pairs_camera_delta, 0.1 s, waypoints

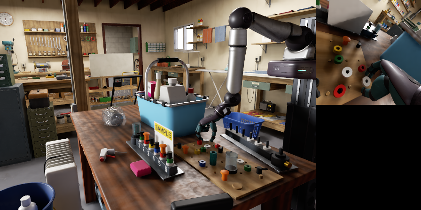R 242 170 1063, 2 97 23, -97 -4 25, 34, tips 15 21 125, 24 71 125, 6 70 125, -10 40 66, -22 40 59. Base. Camera 435, -3 -97 -22

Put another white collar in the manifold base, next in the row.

position x=-2 y=+1 z=+1 rotation rx=+0.0 ry=+0.1 rz=-0.4 grip=-16 thumb thumb_x=+0 thumb_y=+5 thumb_z=+0 index index_x=+0 index_y=-2 index_z=+0 middle middle_x=+0 middle_y=-2 middle_z=+0 ring ring_x=+0 ring_y=+0 ring_z=+0 little little_x=+0 little_y=+0 little_z=+0 | base forward=+0 left=+0 turn_left=+0.0
